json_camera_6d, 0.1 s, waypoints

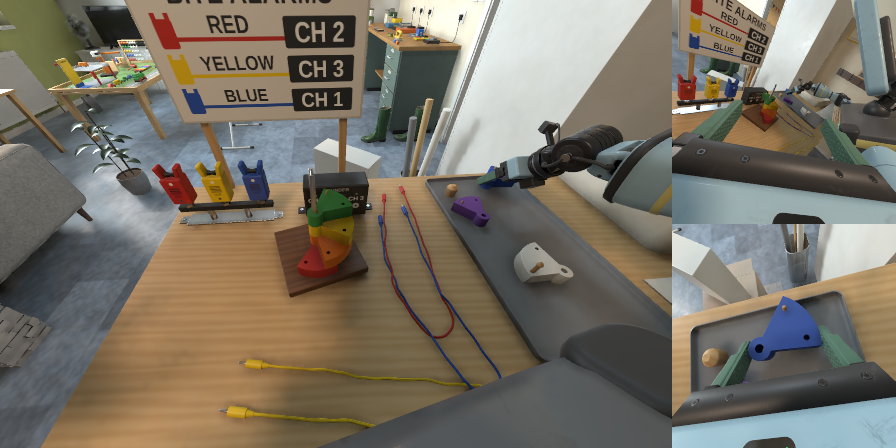R 457 -124 631, -6 9 99, 100 -6 7, 89. L -358 60 70, 73 -44 52, 67 35 -66, 110. Base. Head -15 46. Camera 420, 0 -69 -72
{"right": {"position": [0.457, -0.124, 0.631], "rotation": [-0.064, -0.995, 0.082, 0.996, -0.058, 0.066], "gripper": 0.089}, "left": {"position": [-0.358, 0.060, 0.070], "rotation": [-0.109, -0.830, -0.547, 0.671, 0.345, -0.657], "gripper": 0.110}, "base": [0.000, 0.000, 0.000], "head": [-0.264, 0.804]}

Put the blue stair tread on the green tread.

{"right": {"position": [0.432, -0.163, 0.576], "rotation": [-0.049, -0.995, 0.081, 0.998, -0.045, 0.055], "gripper": 0.079}, "left": {"position": [-0.358, 0.060, 0.070], "rotation": [-0.108, -0.830, -0.547, 0.671, 0.345, -0.657], "gripper": 0.110}, "base": [0.000, 0.000, 0.000], "head": [-0.267, 0.803]}
